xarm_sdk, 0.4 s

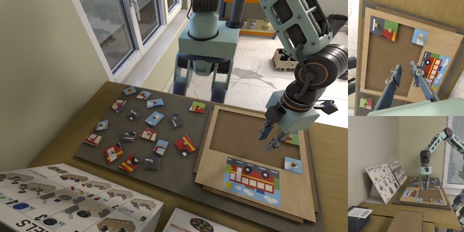R 490 320 91, 0 1 -100, 88 48 1, 31. Base. Camera 825 151 576, -57 -25 -78, -32 94 -7
arm.set_servo_cartesian([490.3, 320.2, 90.6, 179.6, -0.2, 118.5])
arm.set_gripper_position(189)
base.move(0.0, 0.0, 0.0)

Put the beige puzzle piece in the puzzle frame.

arm.set_servo_cartesian([463.9, 224.7, 90.4, 179.9, -0.1, 109.9])
